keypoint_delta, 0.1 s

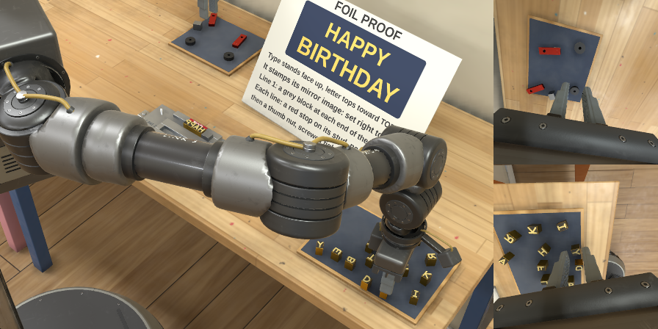R 249 999 718, 0 100 0, -46 0 -89, 23. L -83 932 1432, 0 100 0, -63 0 -78, 23. Base. Camera 1055, 0 71 70, 100 -1 0

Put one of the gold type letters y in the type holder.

R500504500 L500500500 B500500500
